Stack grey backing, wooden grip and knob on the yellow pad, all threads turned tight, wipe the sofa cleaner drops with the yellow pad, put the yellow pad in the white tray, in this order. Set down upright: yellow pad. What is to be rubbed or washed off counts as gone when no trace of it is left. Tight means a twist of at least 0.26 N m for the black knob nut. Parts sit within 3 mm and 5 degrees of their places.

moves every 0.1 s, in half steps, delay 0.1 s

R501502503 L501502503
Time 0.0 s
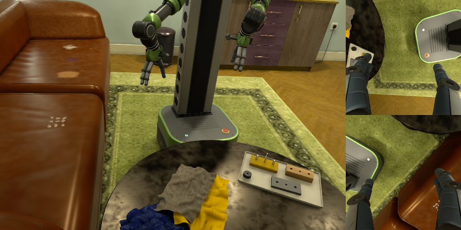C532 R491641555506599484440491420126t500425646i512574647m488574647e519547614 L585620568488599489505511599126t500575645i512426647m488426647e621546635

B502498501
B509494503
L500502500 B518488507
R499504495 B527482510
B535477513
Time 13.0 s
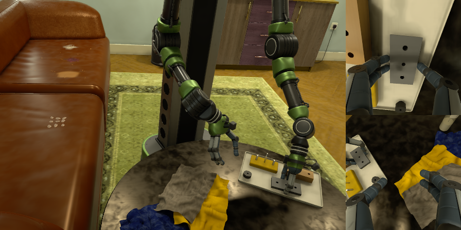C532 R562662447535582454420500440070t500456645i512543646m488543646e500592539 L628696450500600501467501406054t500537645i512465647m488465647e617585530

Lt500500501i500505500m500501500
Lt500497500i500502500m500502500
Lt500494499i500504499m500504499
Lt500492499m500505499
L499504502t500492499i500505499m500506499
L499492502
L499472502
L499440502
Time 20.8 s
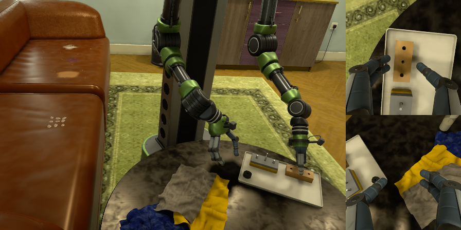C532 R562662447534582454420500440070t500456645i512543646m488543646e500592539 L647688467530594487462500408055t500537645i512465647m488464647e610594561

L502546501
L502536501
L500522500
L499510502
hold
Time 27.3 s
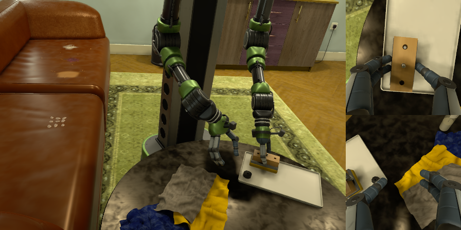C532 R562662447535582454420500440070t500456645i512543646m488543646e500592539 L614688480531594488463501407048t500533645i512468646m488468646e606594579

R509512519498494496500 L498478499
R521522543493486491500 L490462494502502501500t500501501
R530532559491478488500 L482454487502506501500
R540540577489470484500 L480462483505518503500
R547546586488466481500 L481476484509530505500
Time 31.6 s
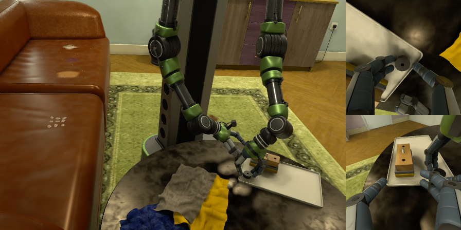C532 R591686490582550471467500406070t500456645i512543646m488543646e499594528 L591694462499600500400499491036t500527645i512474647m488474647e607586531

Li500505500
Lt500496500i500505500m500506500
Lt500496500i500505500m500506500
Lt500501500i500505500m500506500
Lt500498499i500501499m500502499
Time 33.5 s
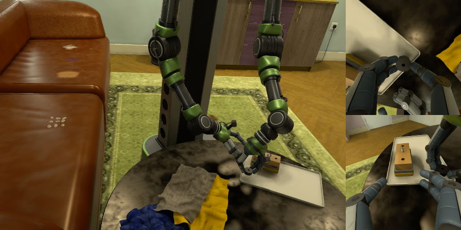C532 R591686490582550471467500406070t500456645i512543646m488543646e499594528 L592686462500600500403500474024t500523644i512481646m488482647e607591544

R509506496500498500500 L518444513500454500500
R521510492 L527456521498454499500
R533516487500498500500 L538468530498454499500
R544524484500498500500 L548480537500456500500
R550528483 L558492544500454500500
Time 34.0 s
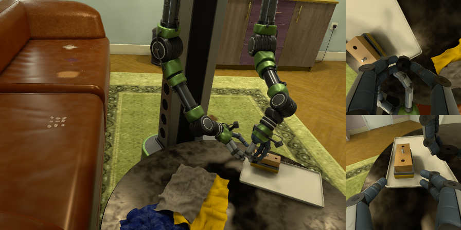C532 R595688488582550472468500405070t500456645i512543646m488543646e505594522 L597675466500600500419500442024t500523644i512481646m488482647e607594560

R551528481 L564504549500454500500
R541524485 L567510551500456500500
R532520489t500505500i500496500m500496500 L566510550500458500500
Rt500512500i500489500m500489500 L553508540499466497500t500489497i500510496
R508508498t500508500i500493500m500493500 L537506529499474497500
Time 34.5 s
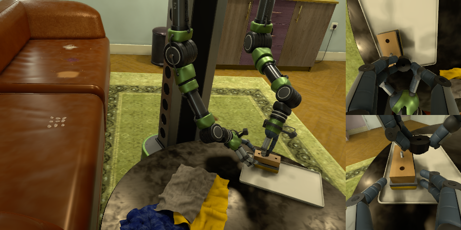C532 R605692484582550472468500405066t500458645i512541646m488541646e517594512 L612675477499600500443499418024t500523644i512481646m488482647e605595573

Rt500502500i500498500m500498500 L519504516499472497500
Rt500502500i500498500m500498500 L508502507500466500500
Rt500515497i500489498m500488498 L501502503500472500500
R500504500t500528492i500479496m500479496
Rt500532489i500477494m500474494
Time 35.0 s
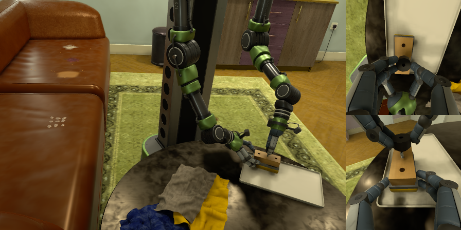C532 R605693484582550473468500405051t500466645i512531646m488537646e517594512 L616676479500600500463500407024t500523644i512481646m488482647e604594576

Rt500526492i500482496m500475495
Rt500524494i500482496
Rt500521495i500484497m500478496
Rt500519496i500485497m500481497 Li500509497m500510496
Rt500517496i500487497m500483497
Rt500516497i500488498 L500502500
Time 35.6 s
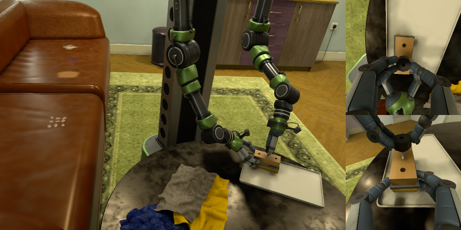C532 R605693484582550472468500405049t500467644i512532646m488536647e517594512 L616676479500600500463500407024t500523644i512481646m488482646e605594576

Rt500512498i500491498m500486498
Rt500511498i500492498m500487498
hold
Rt500512498
hold
L499506502
L496510502501500498500
L496512502
L497512501
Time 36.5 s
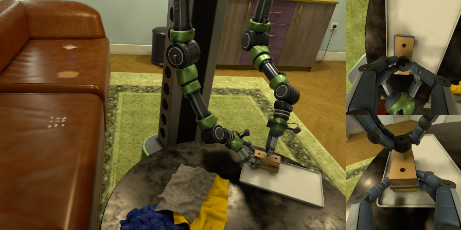C532 R605693484582550473468500405050t500467645i512531646m488536647e517594512 L615677480500600500463500407024t500523644i512481646m488482646e605594576

L499514502
L499514502
L499514502
L500514500
hold
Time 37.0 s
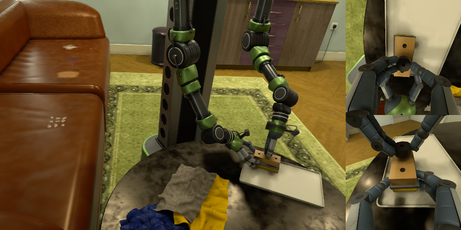C532 R605693484582550473468500405050t500467645i512531646m488536647e517594512 L615679480501600500463500407024t500523644i512481646m488482646e605594575

hold
hold
L499504502502504501500
L499504502502514501500
L499506502500550500500
L499506502500588500500
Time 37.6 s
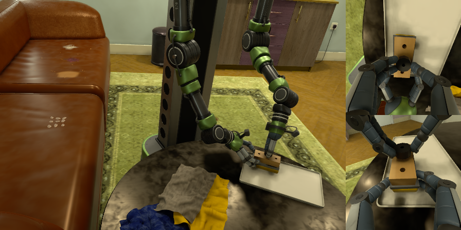C532 R605693484582550472468500405050t500467645i512531646m488536647e517594512 L615680480500600501458501409024t500523644i512481646m488482646e605594574

L500504500500616500500
L500504500499628502500
L500504500501632503500
L500504500502634501500
L498504499502634501500
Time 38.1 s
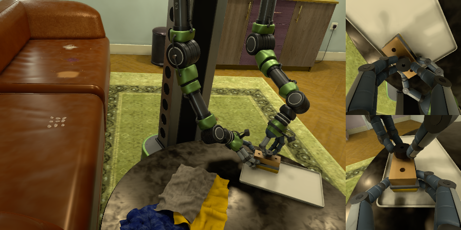C532 R605693484582550472468500405050t500467645i512531646m488536647e517594512 L615680480501600500403501477024t500523644i512481646m488482646e609594559

L498504499502632501500
L498504499502632501500
L498504499502632501500
L497504501502634501500
L497504501503632499500
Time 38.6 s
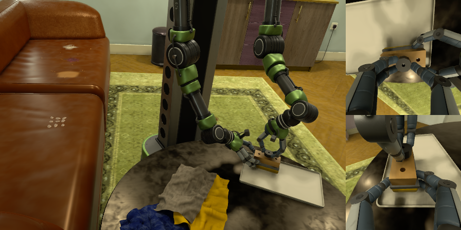C532 R605693484582550472468500405050t500467645i512532646m488536647e517594512 L615680479500600499430501572024t500523644i512481646m488482646e611591544

L497504501501632498500
L498504503501632498500
L498504503501634498500
L498504503501632498500
L498504503501630498500
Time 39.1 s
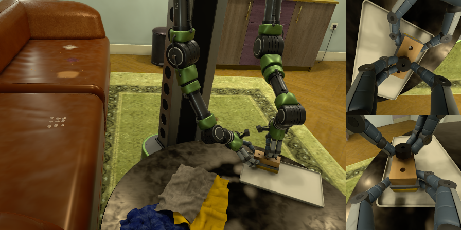C532 R605693484582550472468500405050t500467645i512532646m488536647e517594512 L615680479499600499525501597024t500523644i512481646m488482646e607590542

L498504503501622498500
L498504503501592498500
L498504503501556498500
L498504503500526500500
hold
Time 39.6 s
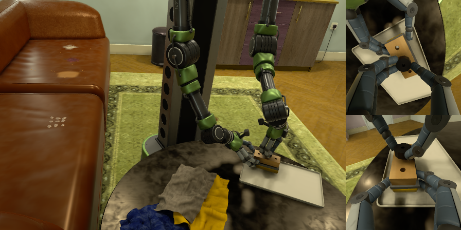C532 R605693484582550472468500405050t500467645i512532646m488536647e517594512 L615680479500600500583500556024t500523644i512481646m488482646e605592549

hold
hold
L501504503500494500500t500494499i500505499m500505499
L499504502500482500500t500499500i500501500m500501500
L499504502500448500500t500502500i500499500m500499500
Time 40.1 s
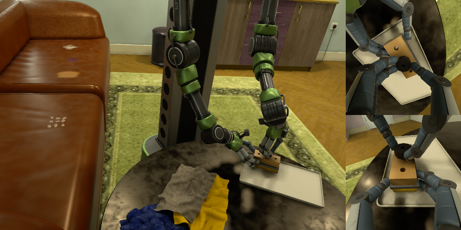C532 R605693484582550472468500405049t500467645i512532646m488536647e517594512 L615680479500600500582500557025t500524645i512480646m488481647e605592549

L499504502500412500500t500503500i500497500m500497500
L502504501500384500500t500503500i500496500m500496500
L502502501500374500500
L502500501500370500500i500497500
L501500503502370501500t500499500i500497500m500496500
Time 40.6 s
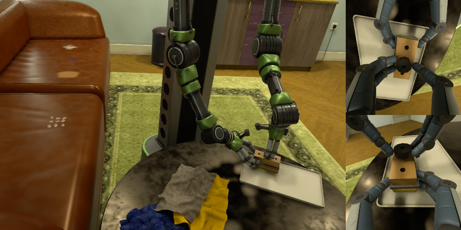C532 R605693484582550472468500405050t500467645i512532646m488536647e517594512 L615680479500600499512501599033t500527645i512477646m488477647e608590541

L502500501502370501500t500500501i500497500
L502500501502370501500
L502502501500370500500
L501500503500368500500t500501500i500499500m500499500
L500502504499368502500
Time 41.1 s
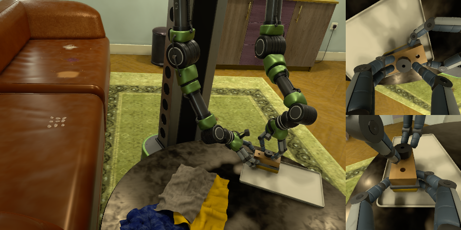C532 R605693484582550472468500405050t500467645i512532646m488536647e517594512 L615680479501600500421501562037t500528646i512474646m488473647e611591546

L501500503499370502500
L499502502499370502500
L499502502500370500500
L498502503500368500500
L498500503498370499500t500496500i500503500m500504500
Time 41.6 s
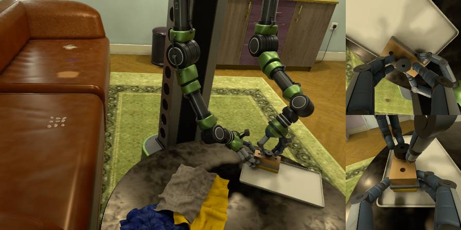C532 R605693484582550472468500405050t500467645i512532646m488536647e517594512 L616680479500600501407501464038t500528646i512473646m488473647e608594562

L498500503498372499500t500495500i500504500m500505500
L499500502498382499500t500495500i500504500m500505500
L498502499498414499500t500499500i500504500m500505500
L498502499497450498500t500500499i500504501m500505500
Li500504501m500505500
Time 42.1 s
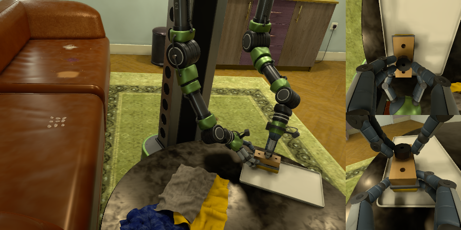C532 R605693484582550472468500405050t500467645i512532646m488536647e517594512 L615680480500600501458501409029t500525646i512478646m488479647e605594573

L499502502498506499500i500505500m500505500
L501502503500548500500t500499500i500501499m500501499
L502504501500588500500t500494499i500504499m500503499
L501502498500616500500t500488497i500507497m500506497
L499502497500628500500t500486496i500510497m500508497
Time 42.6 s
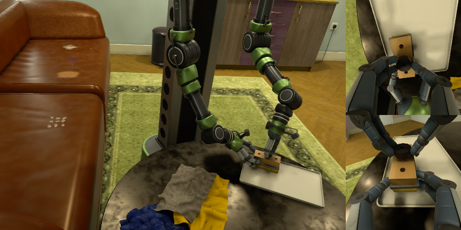C532 R605693484582550472468500405050t500467645i512532646m488536647e517594512 L615680480501600500426501432026t500525645i512480647m488482646e606595569

L499500497502632501500m500509497
L501500498502632501500i500510497
L500502500502632501500
L498502499502632501500
L498500499502632501500
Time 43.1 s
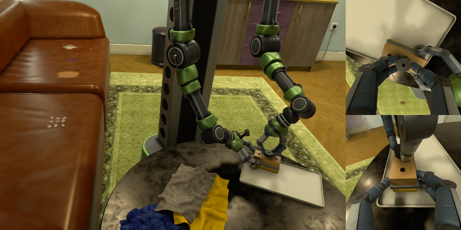C532 R605693484582550472468500405050t500467645i512532646m488536647e517594512 L616680480501600499404501528025t500523645i512480647m488482646e611593552

L498500499502632501500
L498502499503632499500
L498502499503632499500
L497502501503632499500
L497502501501632498500
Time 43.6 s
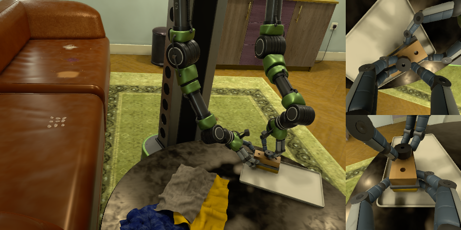C532 R605693484582550472468500405050t500467645i512532646m488536647e517594512 L616680479499600499475501597025t500523645i512480647m488482646e610590541

L497500501501632498500
Rm500486497 L497502501501632498500
L497502501501630498500
L497502501499622497500
L498500503499592497500
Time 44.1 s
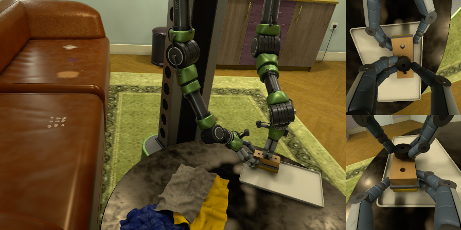C532 R605693484582550472468500405050t500467645i512532646m488536646e517594512 L615680479499600500568501573025t500524645i512481647m488482646e605591546

L499500502499556497500
hold
hold
L500502500498504499500
L499500502500502500500
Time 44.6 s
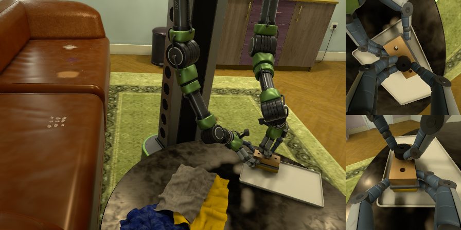C532 R605693484582550472468500405049t500467645i512531646m488535646e517594512 L615680479500600500584500554025t500524645i512481647m488482646e605592549

L499500502
hold
Lt500491498i500508498m500507498
L500502500498494499500t500497499i500503499m500502499
L498502499498482499500t500501500i500499500m500499500
L498502499500448500500t500502500i500498500m500498500
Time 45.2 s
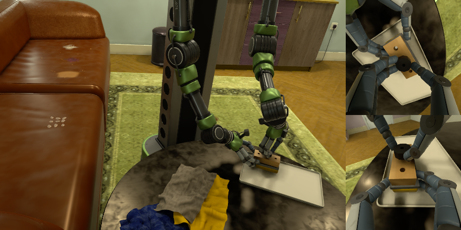C532 R605693484582550473468500405049t500467645i512531646m488535646e517594512 L615680479500600500583500556026t500524645i512480647m488481646e605592549

L500502500500412500500t500503500i500496500m500497500
L500502500500386500500t500503500i500496500m500496500
L502500501500374500500t500503500
L502500501502370501500t500501500i500496500m500496500
L502500501502370501500t500499500m500496500
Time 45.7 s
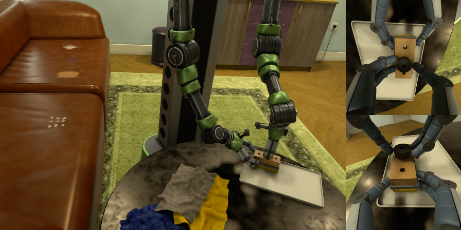C532 R605693484582550473468500405049t500467645i512531646m488535646e517594512 L615680479500600499522501598035t500529645i512476647m488477646e608590541

L502502501502370501500t500499500
L502502501500370500500
L501502503500368500500
L501500503500368500500
L501502503499368502500
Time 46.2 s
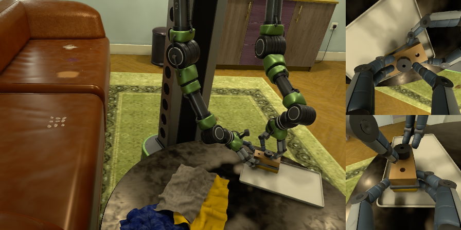C532 R605693484582550472468500405049t500467645i512531646m488535646e517594512 L615680479501600500428501569037t500528645i512473647m488474647e611591546

L501502503499370502500
L499502502499370502500
L498502503500370500500
L498502503500370500500
L498502503498370499500t500497500i500505500m500504500
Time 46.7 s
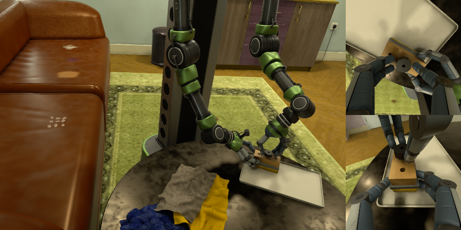C532 R605693484582550472468500405049t500467645i512531646m488535646e517594512 L615680479501600501404501474037t500528645i512473647m488473647e608594562

L499502502498372499500t500496500m500505500
L499500502498382499500t500496500i500506500m500505500
L500500500498414499500t500496500i500506500m500505500
L498502499497448498500t500501500i500506500m500505500
L497502501498480499500i500501500m500505500
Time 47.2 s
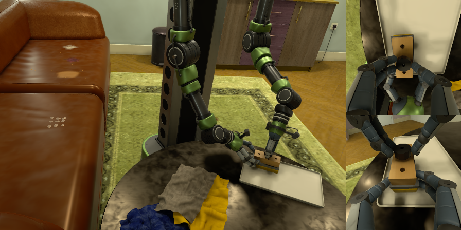C532 R605693484582550472468500405050t500467645i512531646m488535646e517594512 L615680480500600501458501409028t500525645i512480647m488479647e605594574

L499502502498506499500t500498500i500502499m500501500
L499502502500548500500t500492498i500506498m500504498
L500504500500588500500t500487496i500510496m500508497
L500502500500616500500i500510497
L500502500499628502500t500489497
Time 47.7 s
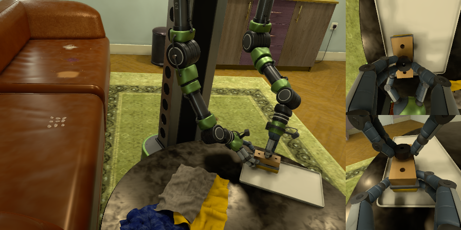C532 R605693484582550472468500405050t500467645i512531646m488535646e517594512 L615680480501600501433501426025t500524645i512481647m488482646e606595569

L500500500499632502500t500488497i500510497m500508498
L499500497500632500500i500511496m500509497
L499502497500632500500t500488496
L498502499502630501500
L498500499502630501500
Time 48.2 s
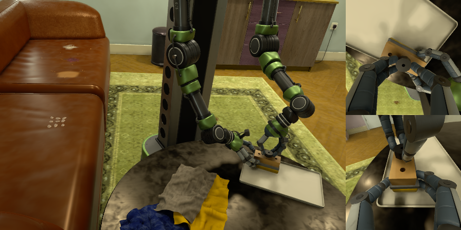C532 R605693484582550472468500405050t500467645i512532646m488535646e517594512 L615680480501600499402501519024t500523645i512481647m488482646e611593552

L498500499503630499500
L498502499501632498500
L498502499501632498500
L498500499501632498500
L498502499501632498500
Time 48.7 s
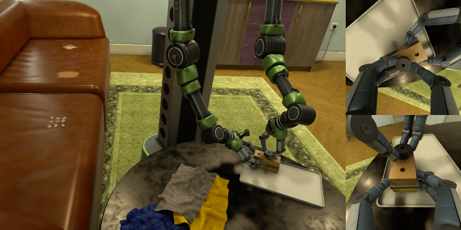C532 R605693484582550472468500405050t500467645i512532646m488535646e517594512 L615680479500600499465501594024t500523645i512481647m488482646e610590541

L497502501501632498500
L497502501501632498500
L497500501501630498500
L497502501500622500500
L497502501498590499500
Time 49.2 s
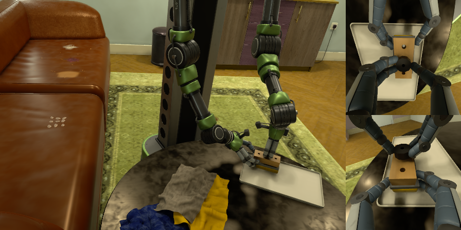C532 R605693484582550472468500405050t500467645i512531646m488535646e517594512 L615680479499600500561500579024t500523645i512481647m488482646e605591546

L500502500498556499500
hold
L500502500498510499500
hold
hold
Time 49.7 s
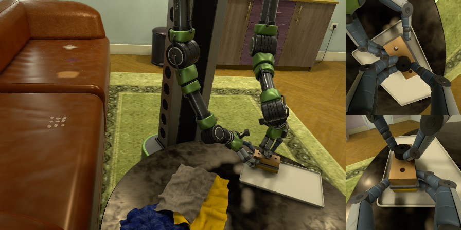C532 R605693484582550472468500405049t500467645i512531646m488535646e517594512 L615680479499600501584500554024t500523645i512481646m488482646e605592549

L497500501498494499500t500491498i500509498m500507498
L497500501498482499500t500497499i500503499m500502499
L498500499500448500500t500501500i500499500m500499500
L500502500500412500500t500502500i500498500m500498500
L500502500500386500500t500503500i500496500m500497500
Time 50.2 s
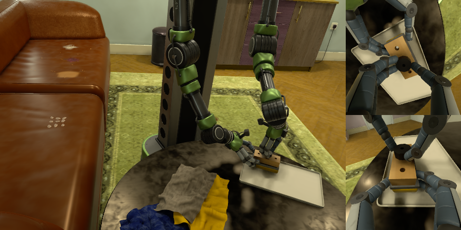C532 R605693484582550472468500405049t500467645i512531646m488535646e517594512 L615680480500600500572501570027t500525645i512480647m488480646e605591546

L500502500500374500500t500503500i500496500m500496500
L503500499500370500500
L502500501502370501500t500501500i500496500m500496500
L502500501502370501500t500499500i500496500m500496500
L502502501502370501500t500499500
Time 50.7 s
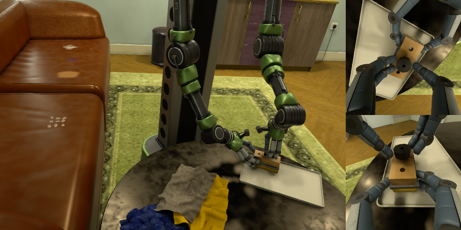C532 R605693484582550472468500405049t500467645i512531646m488535646e517594512 L615680479500600499481501598035t500528645i512475647m488475646e610590541

L502502501500368500500
L502502501500368500500
L500502504499370502500t500501500
L500502504499370502500
L500502504499370502500
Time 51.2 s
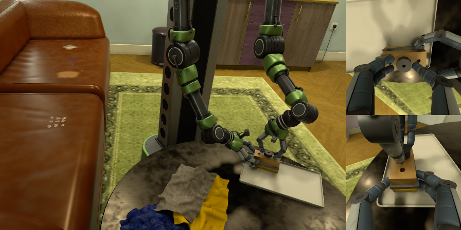C532 R605693484582550472468500405050t500467645i512531646m488535646e517594512 L615680479501600500406501535037t500528645i512473647m488473646e611593552

L499502502500368500500
L499502502498368499500
L499502502498370499500t500497500i500505500m500504500
L498502503498374499500t500496500m500505500
L499500502498382499500t500496500i500505500
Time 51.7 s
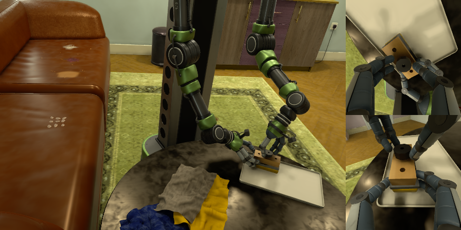C532 R605693484582550472468500405050t500467645i512531646m488535646e517594512 L616680480500600501422501437035t500527645i512475647m488475646e606595569

L497500501498414499500t500496500i500505500m500505500
L498500499498448499500t500501500i500505500m500505500
L498502499498480499500i500505500m500505500
L500502500498506499500i500500499m500505500
L499504502498548499500t500496499i500503499m500502499
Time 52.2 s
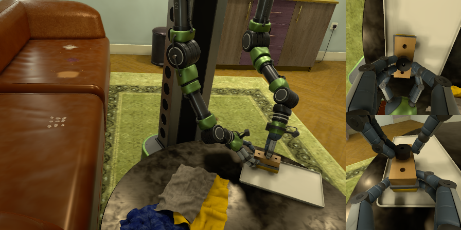C532 R605693484582550472468500405050t500467645i512531646m488535646e517594512 L615680480500600501462501407028t500526645i512480647m488481647e605594574

L499504502500588500500t500490498i500506498m500505498
L501502498500616500500t500487496i500510497m500507497
L501502498500628500500t500487496i500511497m500508497
L501500498499632502500
L500500500501632503500
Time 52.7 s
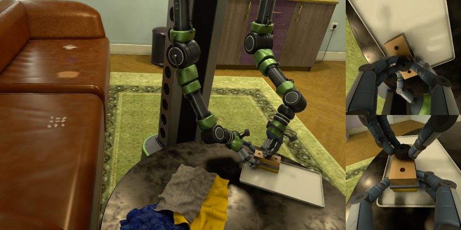C532 R605693484582550472468500405050t500467645i512531646m488535646e517594512 L615680480501600500414501449025t500524645i512481646m488482646e607594566

L498502499502632501500m500508497
L498502499502632501500
L498500499503632499500
L498500499503632499500
L498502499503632499500
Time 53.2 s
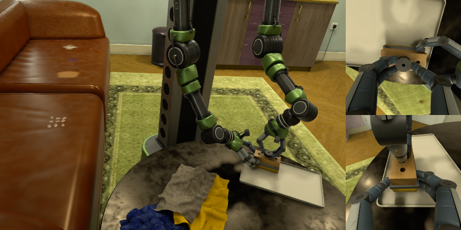C532 R605693484582550472468500405050t500467645i512532646m488535646e517594512 L616680479501600499417501556025t500524645i512481647m488482646e611591546

L498502499503632499500
L497500501503632499500
L497502501501632498500
L497502501501632498500
L497502501501632498500
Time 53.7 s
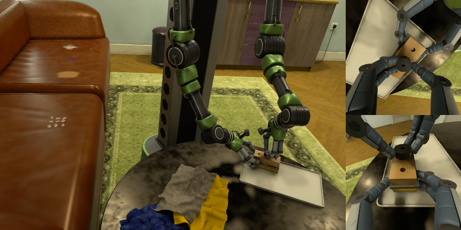C532 R605693484582550472468500405050t500467645i512532646m488535646e517594512 L615680479499600499505501600025t500524645i512481647m488482646e608590541

L497500501501630498500
L499502502499622497500
L499502502499590497500
L499502502499556497500
hold
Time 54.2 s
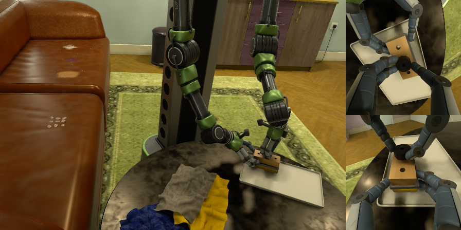C532 R605693484582550472468500405050t500467645i512531646m488535646e517594512 L615680479499600500580501560025t500524645i512481647m488482646e605592549

hold
hold
hold
L500500500498496499500t500494499i500506498m500504499
L500500500498484499500t500501500i500501500m500501500
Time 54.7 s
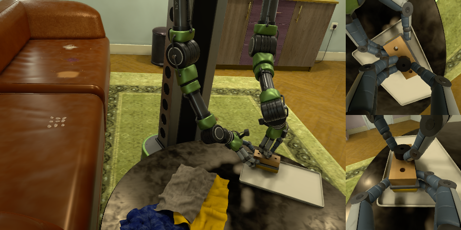C532 R605693484582550472468500405050t500467645i512531646m488535646e517594512 L615680479499600500584500555025t500524645i512481647m488482646e605592549

L500502500500448500500t500501500i500498500m500498500
L500502500500410500500t500502500i500497500m500497500
L500502500500384500500t500503500i500495500m500496500
L500500500500374500500
L500500500500372500500
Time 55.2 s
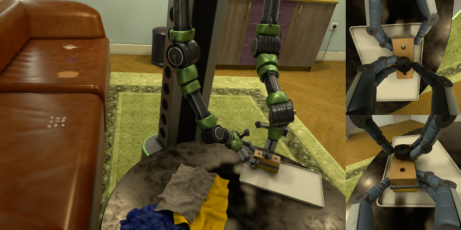C532 R605693484582550473468500405050t500467645i512531646m488535646e517594512 L615680479500600499532501595033t500528645i512477647m488478646e607590542

L502502501502370501500t500499500i500496500m500496500
L502502501502370501500t500499500
L502502501502368501500m500497500
L501502503500370500500m500498500
L502500501500370500500t500501500
